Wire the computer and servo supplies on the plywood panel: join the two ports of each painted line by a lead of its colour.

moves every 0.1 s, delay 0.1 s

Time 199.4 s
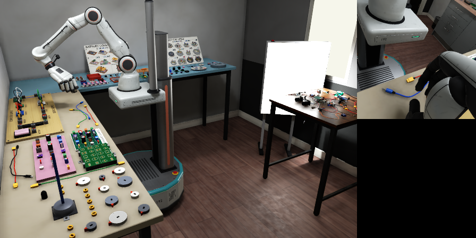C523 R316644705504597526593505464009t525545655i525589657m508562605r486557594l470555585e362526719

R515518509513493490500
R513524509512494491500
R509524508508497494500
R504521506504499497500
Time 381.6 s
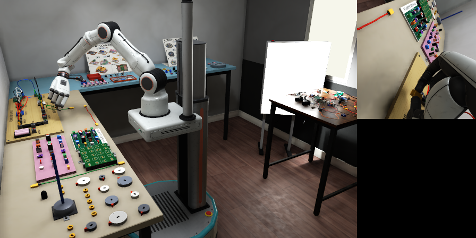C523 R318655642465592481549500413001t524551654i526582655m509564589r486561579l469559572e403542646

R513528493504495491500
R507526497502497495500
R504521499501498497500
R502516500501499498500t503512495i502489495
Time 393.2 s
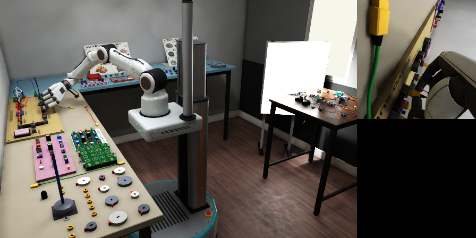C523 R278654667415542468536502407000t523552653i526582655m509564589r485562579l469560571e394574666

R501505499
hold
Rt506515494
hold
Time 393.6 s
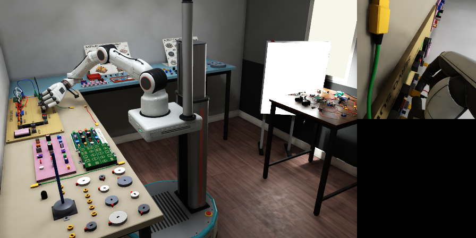C523 R278654667415542468536502407000t523552653i526582655m509564589r485562579l469560571e394574666

hold
R502505499
hold
R500506499
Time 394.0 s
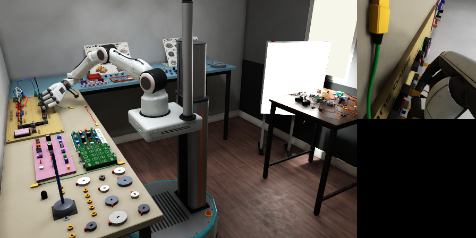C523 R278654667415542468536502407000t524552653i526582655m509564589r485562579l469560571e394573666

R498506498
R500505499
R503501500
R501501499
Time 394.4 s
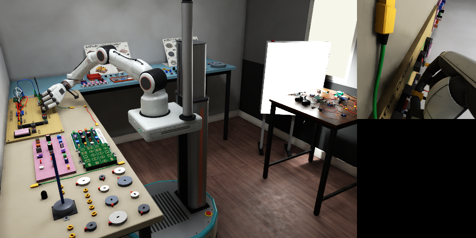C523 R278656667415543468536502407000t526551654i526582655m509564589r485562579l469560571e394574667

R499501498
hold
R501501499
hold
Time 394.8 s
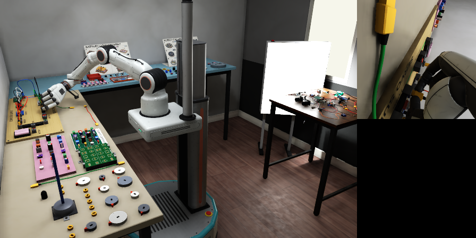C523 R278656667415542468536502407000t526551654i526582655m509564589r485562579l469560571e394574666

hold
R501501499t502516492i503486494
hold
hold
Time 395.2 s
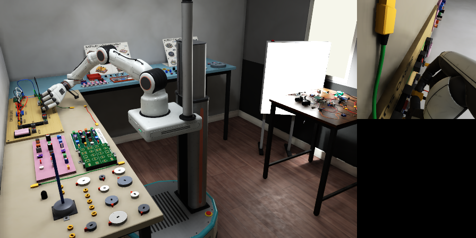C523 R278656667415542468536502407000t526552654i527582655m509564589r485562579l469560571e394574666

hold
hold
R507492500500499499500
R513482500501499496500
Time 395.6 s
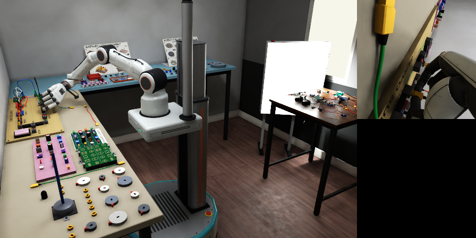C523 R278655667415543468536502407000t526552654i527582656m509564589r485562579l469560571e394573666

R521477498503498491500
R527478495504497486500t502513494i501486493
R526484492504497483500t502515493i501484491
R523489491505497482500
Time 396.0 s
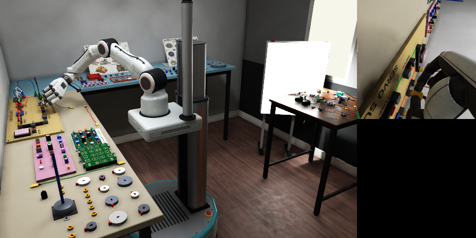C523 R288648666424556468539500408000t526552653i526583656m509564589r485562579l469560571e398561663

R521493489505497482500i503485492
R521495487506497482500
R520498485506497482500
R519499485506497482500
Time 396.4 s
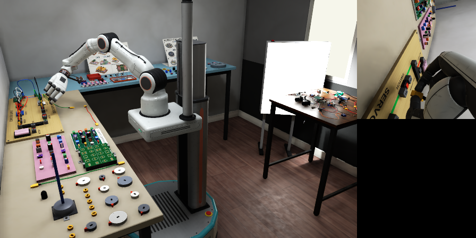C523 R298646662442577472542498409000t526552653i526583656m509564589r485562579l469560571e399555658

R519501484507498482500
R518501484507498483500
R518502483507498483500t502513494i503486493
R518505484507498483500t502515493i503485492
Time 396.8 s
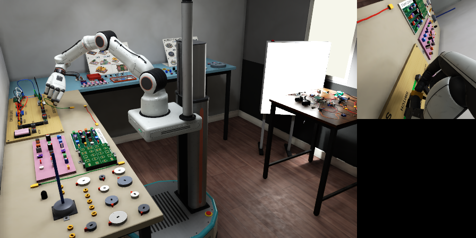C523 R308648655468593481544496410000t526552653i526583656m509564589r485562579l469560571e397553652

R518507485508498482500t501513494i502486493
R518510487508499483500t501512495i502488494
R517514490508499483500t501513494i503486493
R516518494508499484500t501509496i502490495
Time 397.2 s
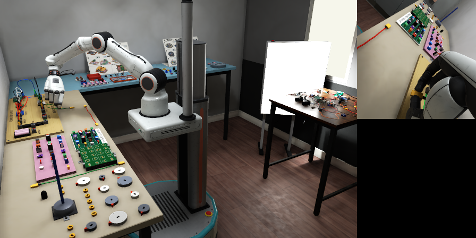C523 R317654650494600493544496410000t526552654i526583656m509564589r485562579l469560571e392556647

R513524497506499486500t501510496
R510528499505499489500t500506498i501493497m500501499
R506525499503500493500m500501500
R502518499502500497500t500504498i501495497
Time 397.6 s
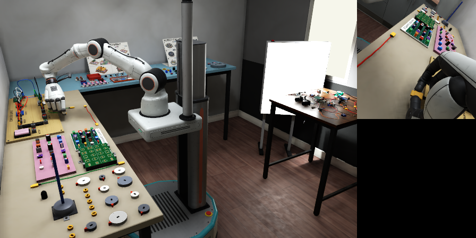C523 R322664650510600500545496411001t526551654i526583656m509564588r485562579l469560571e387566646

R501509500t500502499i500498499m500499500l500500501
Rt500500499i500501500m500499500l500500501
Rt500499500l501500500
Rt500498500i500501500l501500500
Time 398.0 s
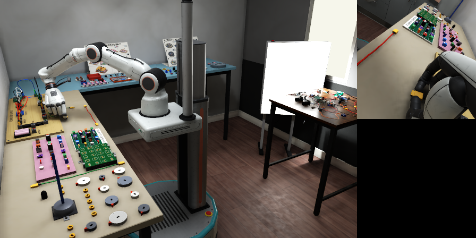C523 R322667650511599502545496411002t526551654i526584656m509564588r485562579l468560572e386567646

Rt500497500i499502500
Rt500496501i499504500
hold
Rt501496501i500503500
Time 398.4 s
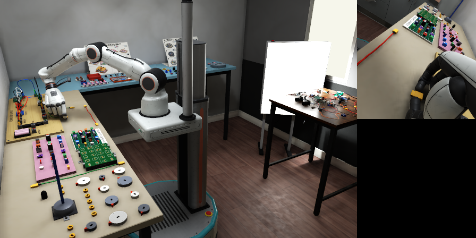C523 R322667650511599502545496411006t526548653i525587656m509564588r485562579l468560572e386567646

Ri500502500
Rr501500500l499500500
Rt500497501i500499500
R501499500500500500500
R498499498502499497500r499500500l501500500
